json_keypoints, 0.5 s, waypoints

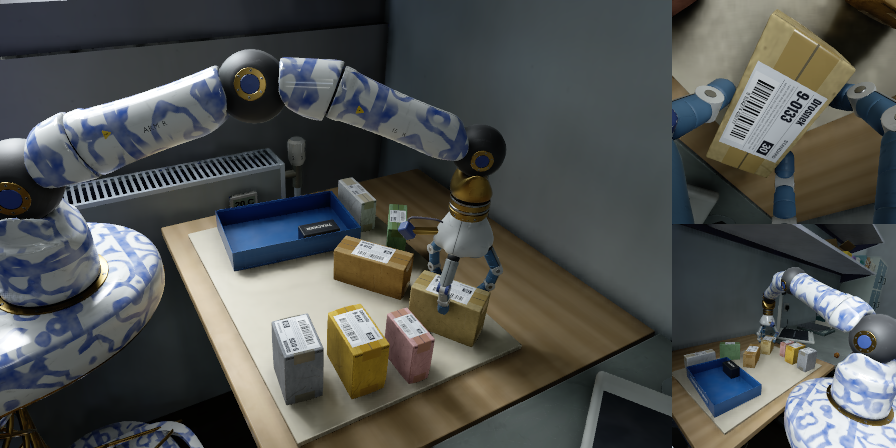R 591 -339 81, 1 0 -100, 93 37 1, 74, tips 0 -49 147, 37 22 146, -37 22 147. Base. Camera 6 -757 636, 53 66 -53, 79 -61 2
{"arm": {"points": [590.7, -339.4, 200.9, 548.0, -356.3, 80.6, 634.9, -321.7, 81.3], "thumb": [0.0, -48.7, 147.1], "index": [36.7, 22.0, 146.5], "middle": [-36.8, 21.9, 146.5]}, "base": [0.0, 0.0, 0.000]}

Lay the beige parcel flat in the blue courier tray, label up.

{"arm": {"points": [590.8, -338.7, 220.6, 560.0, -351.0, 100.3, 623.2, -325.8, 100.8], "thumb": [0.0, -35.1, 144.6], "index": [22.0, 11.4, 142.6], "middle": [-21.0, 11.1, 142.6]}, "base": [-0.2, 0.1, 0.000]}
